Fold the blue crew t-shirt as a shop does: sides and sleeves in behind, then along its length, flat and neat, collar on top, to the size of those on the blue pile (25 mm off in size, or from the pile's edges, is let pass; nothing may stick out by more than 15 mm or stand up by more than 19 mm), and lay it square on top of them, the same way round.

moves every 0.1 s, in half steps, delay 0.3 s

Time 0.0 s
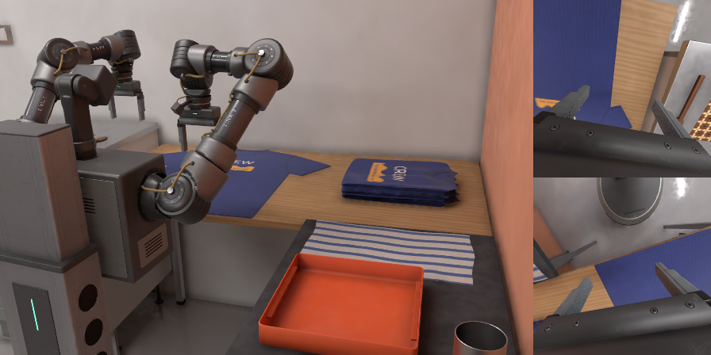C520 R451611611500600500408500539110e500546571 L375604702500600500408500539110e344545646

hold
E491500
E468500
E435500
E400500
E373500
E359500
E360500
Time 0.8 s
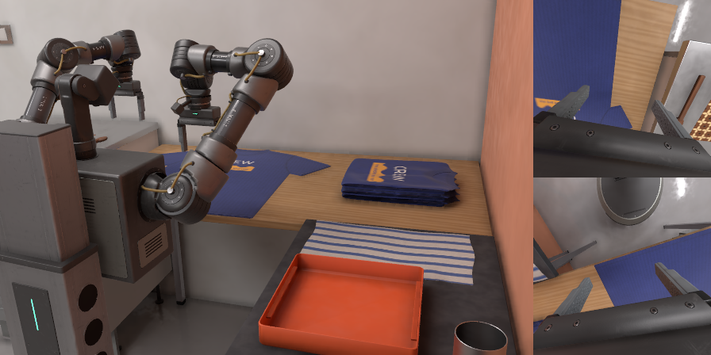C520 R451611611500600500408500539110e500546571 L375604702500600500408500539110e344545646

E374500
E402500
E438500
hold
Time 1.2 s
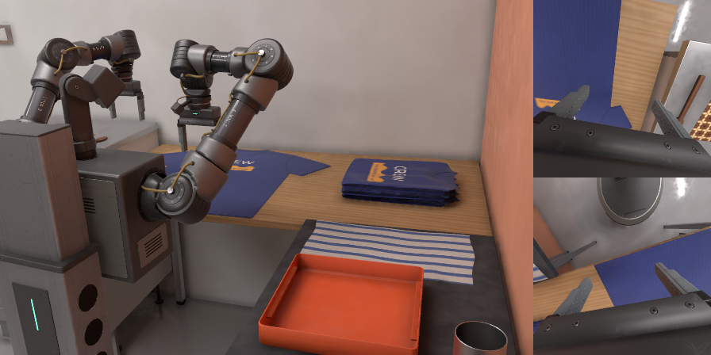C520 R451611611500600500408500539110e500546571 L375604702500600500408500539110e344545646

hold
hold
hold
hold
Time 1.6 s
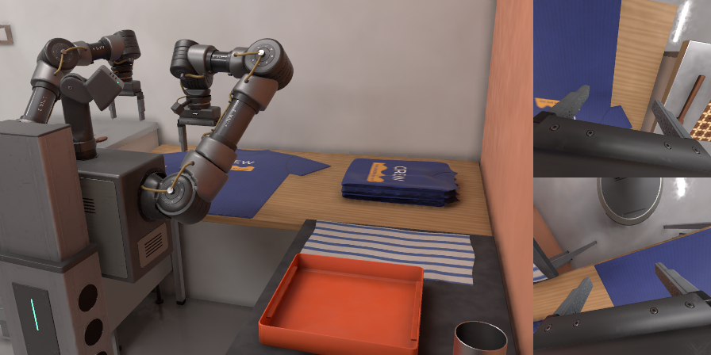C520 R451611611500600500408500539110e500546571 L375604702500600500408500539110e344545646

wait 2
R500494500 L500494500
R500486500e500486500 L500486500e500486500
R500474500e502472502 L500474500e496472501
R500464500e502462502 L500462500e495460503
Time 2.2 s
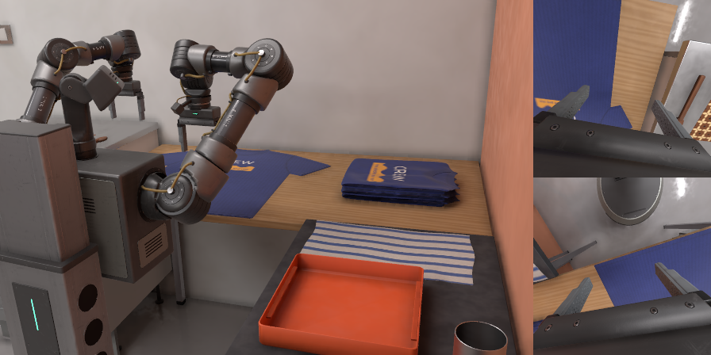C520 R451611611500600500408500539110e500546571 L375604702500600500408500539110e344545646

R498454498e500456500 L500454500e502456498
R500446500e497450495 L500444500e509454497
R500444500e495450495 L500444498e507454497
R500450500e498452498 L500450500e502454500
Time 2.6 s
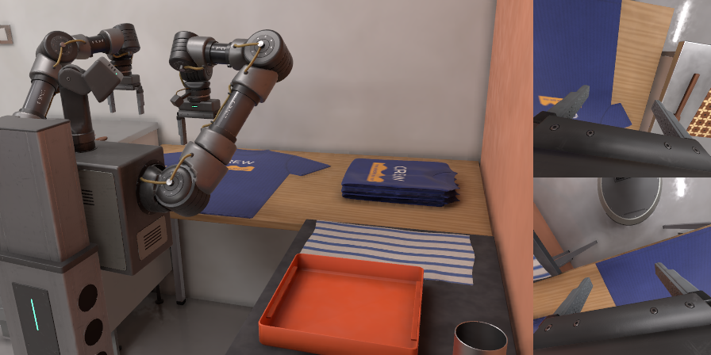C520 R451605611500600500408500539110e500541571 L375598702500600500408500539110e344540646

R500452500e500454500 L500452500e498454500
R500454500e500454500 L500454502e498454500
R500452500e498454500 L500452500e498452500
R500452498e500454500 L500452500e498454500
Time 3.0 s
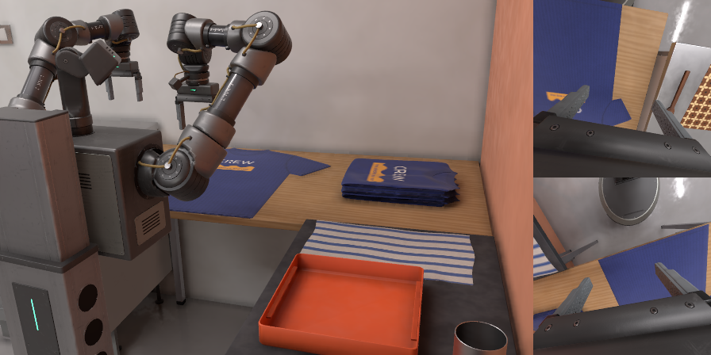C520 R451594610500600500408500539110e499531571 L375587702500600500408500539110e346530645

R500452500e500454500 L500452500e498454500
R500454500e500454500 L500452500e498454500
R500454500e500454500 L500454500e498454500
R498454500e500454500 L500454500e498454500
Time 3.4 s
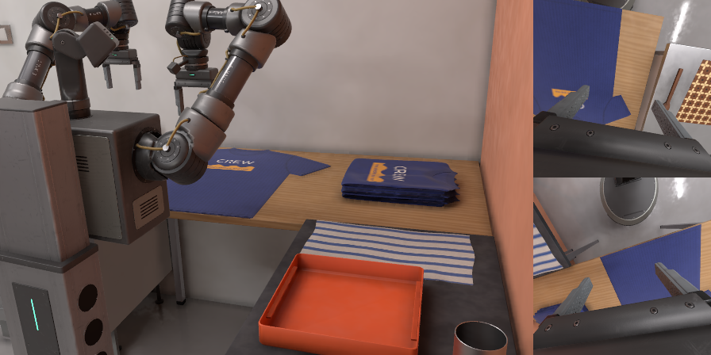C520 R451583610500600500408500539110e499521571 L375577702500600501408500539110e346520645

R498452500e498454500 L500452500e498454500
R500452500e498454500 L500452500e498454500
R500454500e500454500 L498452500e498454500
R500456500e500456500 L500454500e500454500
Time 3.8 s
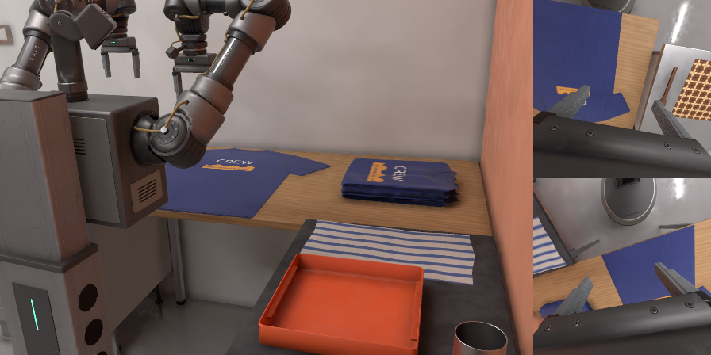C520 R451574611500600500408500539110e499511571 L375567702500600500408500539110e346510646

R500462500e504458503 L500460500e496454501
R500472500e505466505 L500472500e491462505
R500482500e504480503 L500484500e491476503
Le498494502
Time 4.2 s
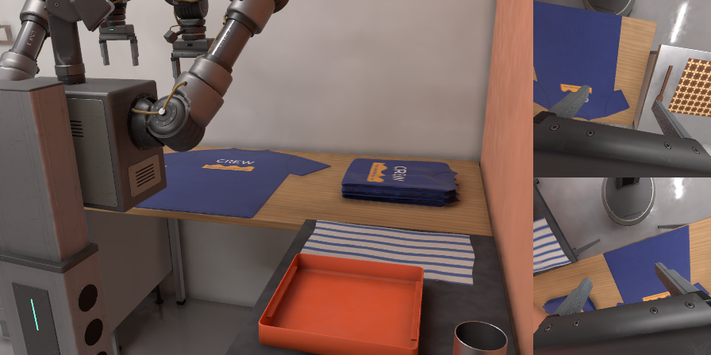C520 R451563611500600500408500539110e500499571 L375556702500600500408500539110e345498646

hold
L500498500
hold
hold
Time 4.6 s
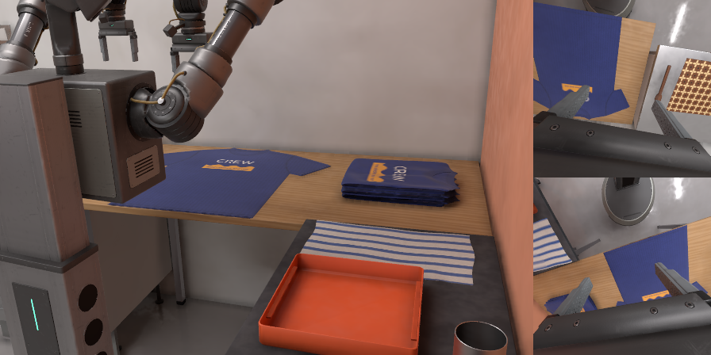C520 R451561611500600500408500539110e500496572 L375555702500600500408500539110e344495646

B502500502
B510500510
B522500523
L499502508 B535501537
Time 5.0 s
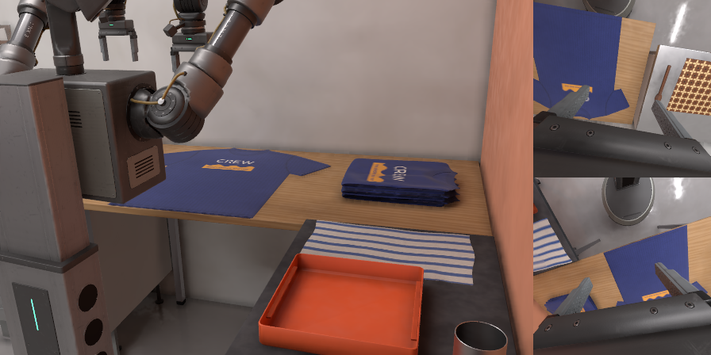C520 R451561611500600500408500539110e500496571 L375554702500600500408500539110e344495646

B547502549
L497506512 B556503558
L496504507 B561503563
B564504566
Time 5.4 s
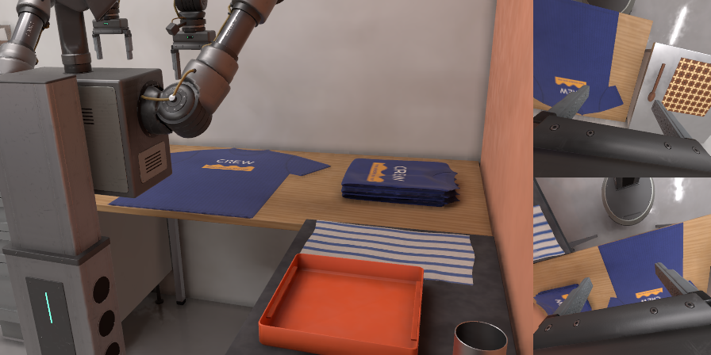C520 R449561624500600501405500532110e501496586 L367554710500600501405500532110e341495651

R496498499 B565504566
B562504564
L497502501 B555503556
B547503548
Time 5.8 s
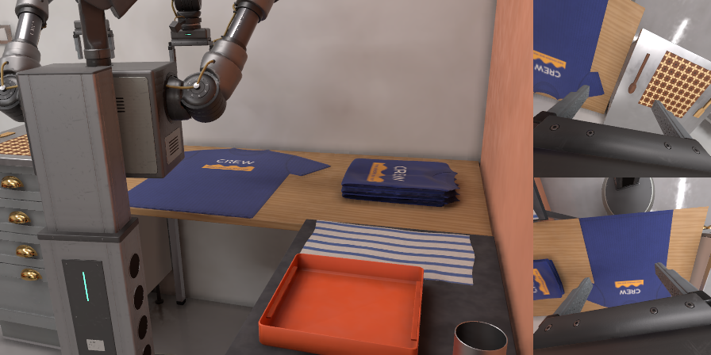C520 R441561662500600500401500513110e499496631 L343554730500600500401500513110e330495666

B537502537
R502496489 L504494491 B524501524
L506494492 B511501509
R507498490 L507494493 B502501494
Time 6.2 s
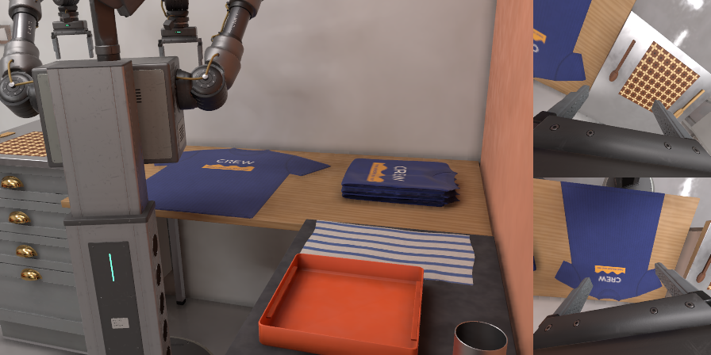C520 R427561692500600500400500497110e490496673 L320555743500600500400500497110e317495678

B499501477
L505498496 B499501461
R503500502 L505500503 B500501446
B500501436
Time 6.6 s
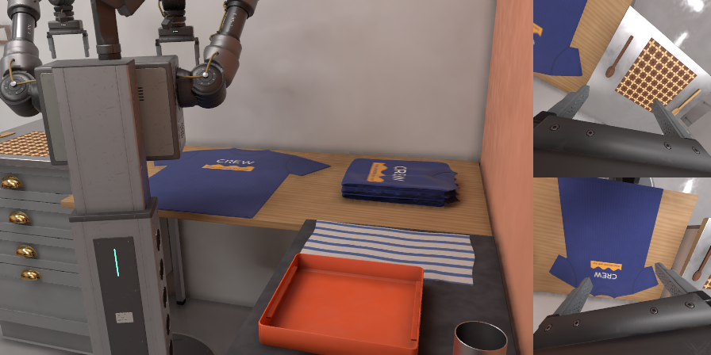C520 R426561696500600500400500496110e487496682 L319554746500600500400500496110e314495682

R504500500 L505500503 B501501430
B500501430
B500501436
B500501446
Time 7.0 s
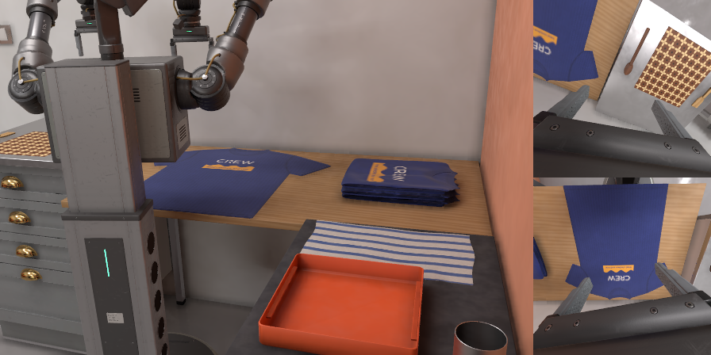C520 R441561689500600500401500512110e497496668 L343555756500600500401500512110e326496692

B501501461
L493502502 B500501477
R495500505
L494500500 B500501499
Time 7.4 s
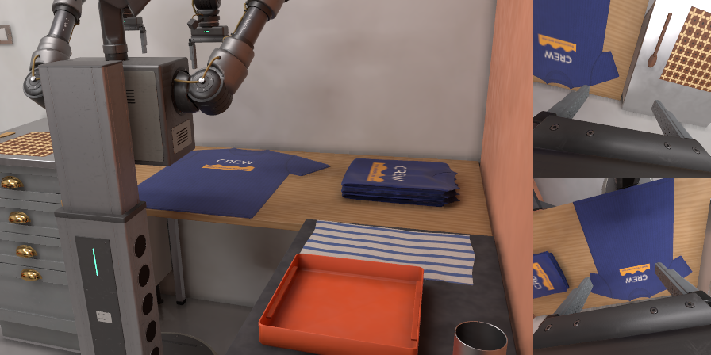C520 R456561678500600500405500530110e508496643 L373554762500600500405500531110e347496704

B501501499
B501501496
B500501494
B500501492
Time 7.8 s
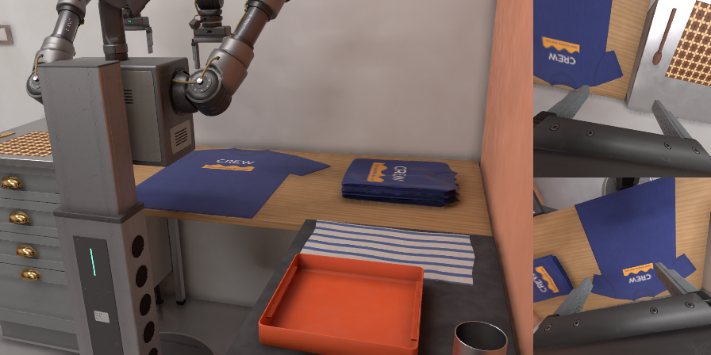C520 R456561677500600500405500532110e509496642 L374554763500600500405500532110e348496705

B500501491
L499498498 B500501489
B500501488
B500501487
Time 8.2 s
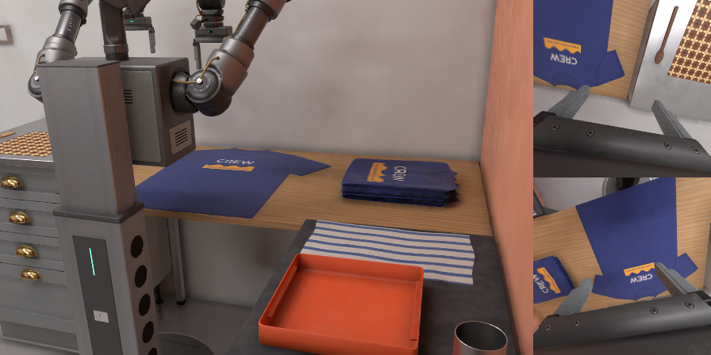C520 R458561676500600500406500534110e509496640 L378554763500600500406500534110e349496706

B500501486
B500501485
B500501485
B500501484
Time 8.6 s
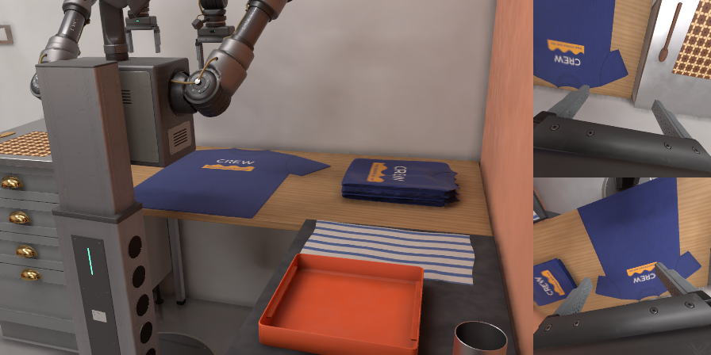C520 R460561674500600500407500537110e510496636 L383554763500600500407500537110e353495707

B500501483
B501501482
B501501482
B500501481
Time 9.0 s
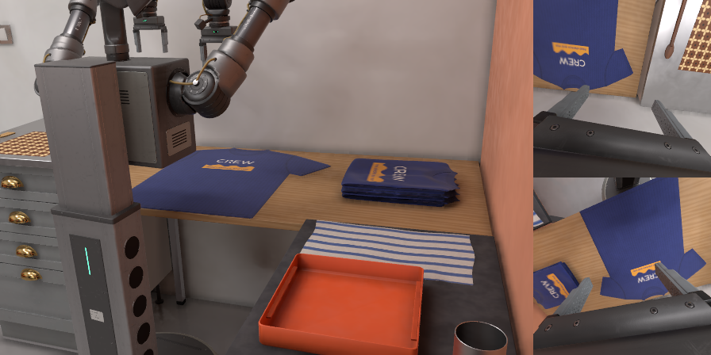C520 R463561670500600500409500541110e511496631 L390554763500600500409500542110e357495708

B500501481
B500501483
B500501483
B500501482
